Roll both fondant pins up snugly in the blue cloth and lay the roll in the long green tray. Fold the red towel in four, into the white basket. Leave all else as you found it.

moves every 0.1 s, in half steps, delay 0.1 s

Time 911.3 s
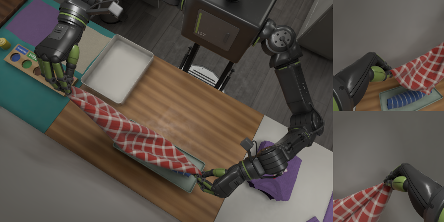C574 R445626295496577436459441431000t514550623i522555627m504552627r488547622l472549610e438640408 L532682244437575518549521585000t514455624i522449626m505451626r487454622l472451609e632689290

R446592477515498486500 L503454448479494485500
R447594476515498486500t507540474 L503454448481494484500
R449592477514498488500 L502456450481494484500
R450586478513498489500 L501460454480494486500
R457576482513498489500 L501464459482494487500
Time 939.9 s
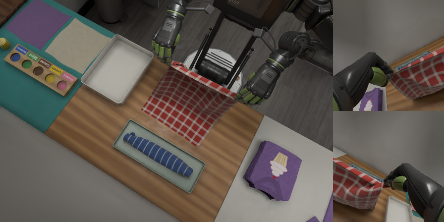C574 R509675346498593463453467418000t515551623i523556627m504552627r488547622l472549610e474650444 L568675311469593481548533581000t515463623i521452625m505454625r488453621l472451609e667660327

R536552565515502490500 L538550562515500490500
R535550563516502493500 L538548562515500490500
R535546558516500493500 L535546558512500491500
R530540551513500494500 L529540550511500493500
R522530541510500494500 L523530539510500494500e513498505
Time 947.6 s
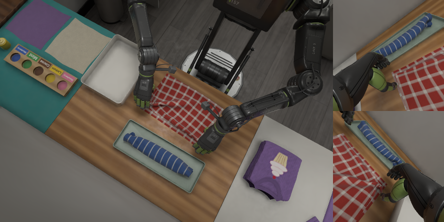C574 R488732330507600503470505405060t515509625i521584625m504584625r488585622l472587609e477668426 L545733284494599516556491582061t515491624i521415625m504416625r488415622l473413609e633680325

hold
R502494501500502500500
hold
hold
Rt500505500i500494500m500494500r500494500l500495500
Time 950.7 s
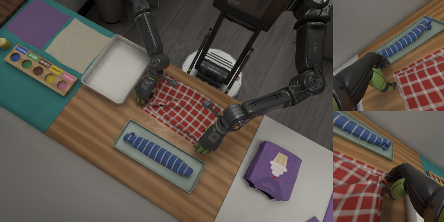C574 R486750334504600496430500428028t515526624i521568625m504568625r488569622l472571609e479676424 L544732284494599516557491582061t515491624i521415625m504416625r488415622l473413609e633679325

hold
R505492499t500506500i500495500m500495500r500495500l500495500
R509490493
R508492495i500495500m500495500r500494500l500495500
R503496499t500505500i500494500m500495500r500494500l500494500
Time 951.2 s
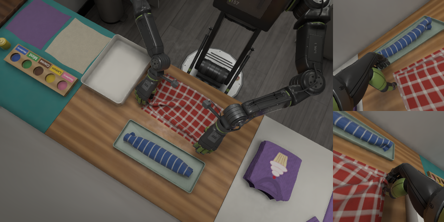C574 R487749333504600496430500428019t515530625i521564626m504564625r488564622l472567609e479676423 L544732284494599516557491582061t515491624i521415625m504416625r488415622l473413609e633679325

Rt500504500i500495500m500495500r500495500l500494500
Rt500504500i500494500m500495500r500494500l500494500
Rt500505500i500494500m500494500r500494500l501494500
Rt500505500i500494500m500495500r500494500l501494500
Rt500505500i500494500m500494500r500494500l500494500
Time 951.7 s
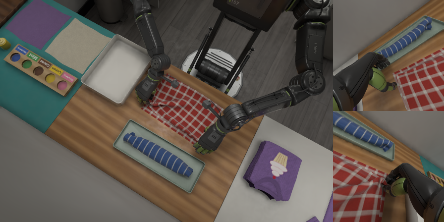C574 R487749333504600496430500428003t515537625i521555626m504556626r488555622l472557610e479676423 L545732284494599516557491582061t515491624i521415625m504416625r488415622l473413609e633679325

Rt500505500i500493499m500494500r500494500l500494500
Rt500506500i500493499m500494500r500494500l500494500
Rt500507499m500494499
R499496497501498498500t500507499i500496499m500498499
R495494492502494497500t502521492i499488495m501495497
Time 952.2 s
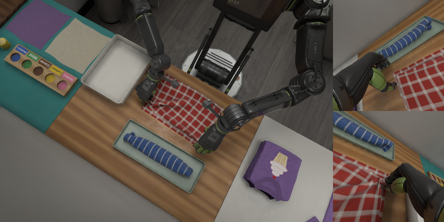C574 R487749333504600497431500428000t514538626i522552626m504549626r488547622l472549610e479676423 L545732284494599516556491582061t515491624i521415625m504416625r488415622l473413609e633679325

R489490487503490495500t505537482i497479491m501491495
R487488483504486493500t507546471i496472485m501487492
R484488479504482493500m501488493
R484488476504482493500t508543473
R482492475505482491500
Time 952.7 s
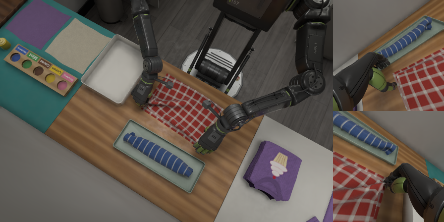C574 R483747328510600501440507420000t514544624i522551626m505548625r488547622l472549610e480675421 L544732284494599516556491582061t515491624i521415625m504416625r488415622l473413609e633679325

R482496475505482491500
R483502478507482492500
R486506480507484492500
R490506485506488494500
R493502491504490498500
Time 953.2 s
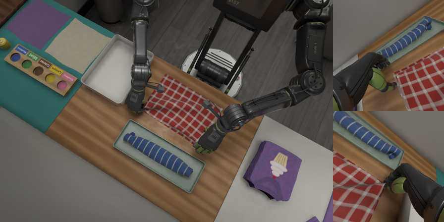C574 R479748322517598510454517413000t514544624i522551626m505548625r488547622l472549610e485678413 L544732284494599516556491582061t515491624i521415625m504416625r488415622l473413609e633679325

hold
hold
R501498503
hold
Rt507540474i496473486
Rt505525487i498486494m499499498r498509501l498508501
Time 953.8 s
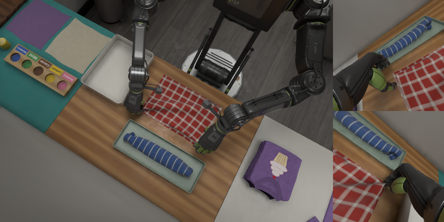C574 R478748321517598511456517412000t514544624i522551626m505548625r488547622l472549610e486678412 L545732284494599516556491582061t515491624i521415625m504416625r488415622l473413609e633679325

Rt502493499i499512501m499518501r498523502l497524502
Rt501469501i500529500m499534501r499531500l499533500
Rt502465501i498529499m500534502
Rt500468500i497522498m500519499r502512498l502515498
Rt500486499i498511499m500508499r501509499l502508499
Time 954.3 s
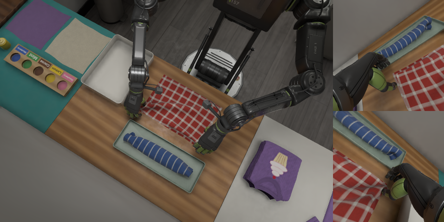C574 R478748321517598511456517412047t515517625i522578626m504580626r486577623l471581610e486678412 L545732284494599516556491582061t515491624i521415625m504416625r488415622l473413609e633679325

Rt500496500
Ri500502500
Rt500501500
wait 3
R502494501
R501490503
R501480503497502501500 L500496504497504501500
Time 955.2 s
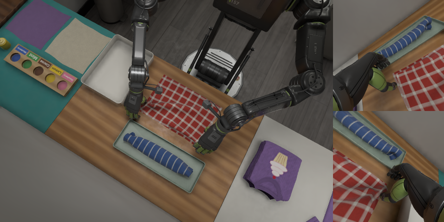C574 R478748321517598511456517412060t515510624i521584625m504584625r487584622l472587610e486678412 L545732284494599516557491582061t515491624i521415625m504416625r488415622l473413609e633679325

R501470503495506501500 L499494506497506501500
R502454504493510500500 L499494509499510502500
R506442506490512501500 L497492512499516502500
R520446509492518502500 L502494515499520502500
R541456513494522503500 L509494517497522501500
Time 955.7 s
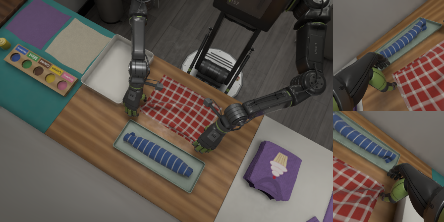C574 R479737321517599503449511415060t515510624i521585625m504585625r487584622l472587610e482671418 L544731286494599515565492576061t515491624i521415625m504416625r488415622l473413609e635680325

R570468518494526503500 L517494519497524501500
R592482524496530502500 L522494522499526502500
R605492527499534502500 L526498522499528502500
R610494526501534503500 L526498522499528502500
R610496526502534501500 L526498522499528502500
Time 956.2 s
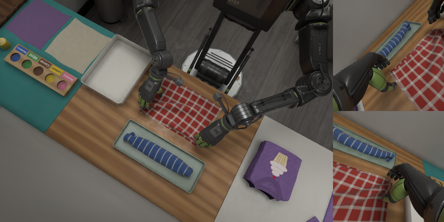C574 R500732327513599495428506431060t515510624i521585625m504585625r487584622l472587610e483666416 L549730291497599514581494559061t515491624i521415625m504416625r488415622l473413609e643681325

R610496526500534500500 L528498524499528502500
R610496526499534502500e549496436 L527498525499528502500
R611498528501534503500e560496431 L525496524499530502500
R611496528502534501500 L526496522499530502500
R611496528502534501500 L528498524499528502500
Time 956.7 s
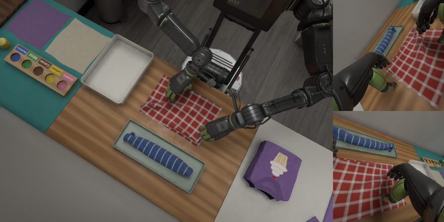C574 R526731333509599491411504454060t515510624i521585625m504585625r487584622l472587610e492665403 L555730296498599513593496537061t515491624i521415625m504416625r488415622l473413609e649682325

R611496528501534503500 L527498525499528502500
R609496527499534502500e588508438 L524498526499528502500e509506501
R606496528500534500500e592518447 L525496524499528502500e518496501
R606496528500534500500e595530454 L524496526499528502500e518496501
R600498527501532503500 L523498523497526501500e511506502
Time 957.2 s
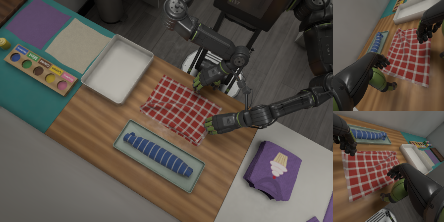C574 R555731340504599489401502484060t515510624i521585625m504585625r487584622l472587610e514668387 L562730302500599513599498512061t515491624i521415625m504416625r488415622l473413609e655683326

R586496523501528503500e587510470 L518496520497522501500e508506502
R565498520500520500500e564494482 L514498515500518500500
R541498513500512500500e547490488 L509498512500512500500
R519498507500506500500e521494496
hold
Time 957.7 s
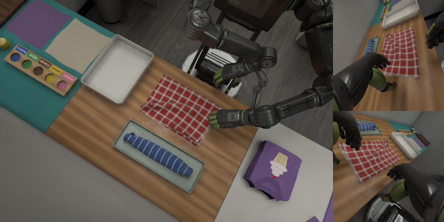C574 R576730346500599489400500507060t515510624i521585625m504585625r487584622l472587610e535670380 L567730307501599511600499493061t515491624i521415625m504416625r488415622l473413609e658684326

hold
hold
L501498503
hold
hold
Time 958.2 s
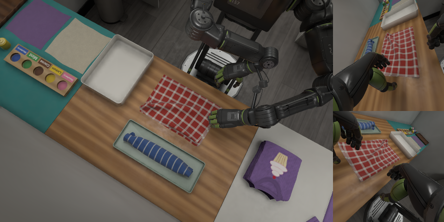C574 R577730346500599489400501508060t515510624i521585625m504585625r487584622l472587610e535670380 L567730307502599511600499492061t515491624i521415625m504416625r488415622l473413609e659684327

L497498505
hold
hold
hold
B502500496
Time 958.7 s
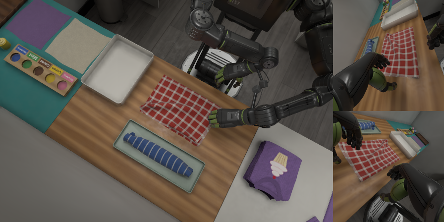C574 R577730346500599489400500507060t515510624i521585625m504585625r487584622l472587610e535670380 L567730307502599511600499493061t515491624i521415625m504416625r488415622l473413609e658684326

B508501483
B517501465
B525501449
B530501440
R494500499 B532501436
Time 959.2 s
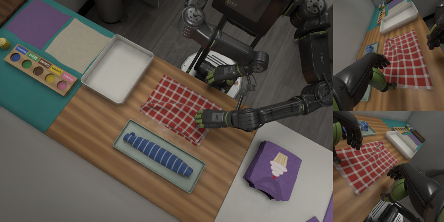C574 R563730343498599489402500519060t515510624i521585625m504585625r487584622l472587610e527670381 L548730305503599511598500481061t515491624i521415625m504416625r488415622l473413609e645684316

B531500438
B526500448
B519501461
B511501478
hold
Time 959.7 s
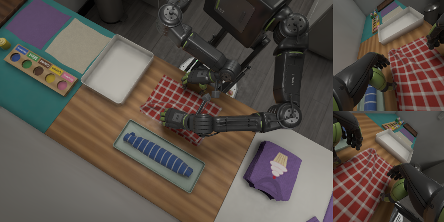C574 R536730340497599490407501537060t515510624i521585625m504585625r487584622l472587610e509670385 L515730306505599510593499463061t515491624i521415625m504415625r488415622l473413609e611684297

hold
hold
hold
hold
hold
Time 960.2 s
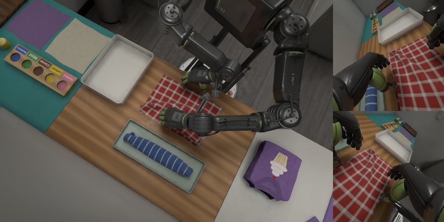C574 R537730340496599489407500538060t515510624i521585625m504585625r487584622l472587610e508670385 L516730306505599510593499462061t515491624i521415625m504415625r488415622l473413609e609684297

hold
hold
hold
hold
R498510503 L498510503
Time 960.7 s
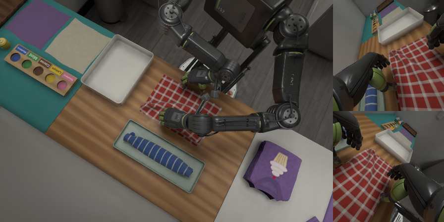C574 R537730340496599489407500538060t515510624i521585625m504585625r487584622l472587610e508670385 L516730306505599510593499462061t515491624i521415625m504415625r488415622l473413609e609684297

R498522503 L498522503
R500540504e505530499 L500540504
R500552504499502502500e506552501 L500554504499502502500
R500560504e511564502 L499560506501502503500
R500560504e511564504 L497558505
